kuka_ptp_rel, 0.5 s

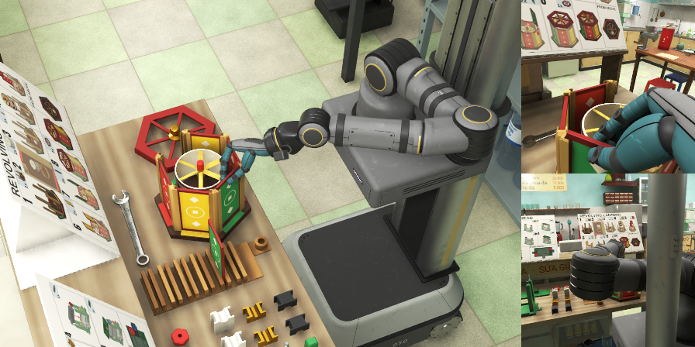R joints -106 81 -95 136 95 31 31, 481 91 170, 59 25 -76, 51 -85 12, 1, tips 13 30 105, 18 45 106, 4 44 106. Torso joints 537. Base. Camera 826 1087 1507, -24 -57 -78, -93 37 1

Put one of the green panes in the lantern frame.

PTP_REL {A1 0.04, A2 0.08, A3 0.67, A4 0.13, A5 0.90, A6 -0.38, A7 -0.42}
GRIP(5.4)
SET_thumb({thumb_x -0.5, thumb_y -9.8, thumb_z 2.3})
SET_index({index_x 0.4, index_y 5.7, index_z 1.3})
SET_middle({middle_x -0.3, middle_y 5.8, middle_z 1.8})
